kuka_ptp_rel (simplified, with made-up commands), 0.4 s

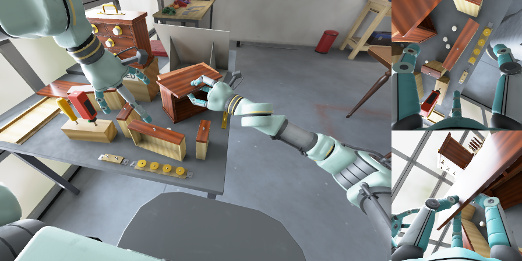R joints 66 22 -71 105 27 -26 -128, 574 137 1029, 50 86 -2, 3 -4 -100, 17, tips 0 -3 145, 17 17 148, -19 13 148. L joints 124 65 -97 126 138 -103 146, 413 274 1051, 28 -15 -95, -60 -80 -5, 142, tips 0 82 146, 71 -41 147, -71 -41 147. Torso joints 287. Base. Head 13 47. Camera 103 20 1322, 66 16 -73, 23 -97 0

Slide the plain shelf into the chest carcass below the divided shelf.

R: PTP_REL {A1 0.32, A2 -7.52, A3 0.95, A4 -11.91, A5 -3.85, A6 -4.48, A7 0.71}
R: GRIP(2.3)
L: PTP_REL {A1 0.04, A2 -0.03, A3 0.00, A4 0.04, A5 0.01, A6 0.00, A7 0.06}
